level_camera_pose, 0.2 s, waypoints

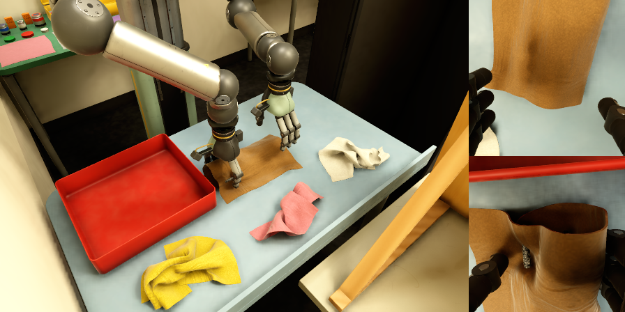R -36 690 625, 0 100 0, -60 0 80, 75, tips 0 -48 145, 23 46 147, 0 45 147, -23 46 146. L 106 616 720, -2 100 1, -63 -2 77, 104, tips 0 61 146, 23 -60 147, 0 -60 147, -23 -60 147. Base. Camera 714, -1 70 71, 100 2 0
R491673406500600500440500580075t500500500i500500500m500500500r500500500 L526654430498600501437498577104t500500500i500500500m500500500r500500500 B500500500

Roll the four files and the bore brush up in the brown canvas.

R491672406500600500440500580076i500501500 L526654430499600501437499577105t500501500
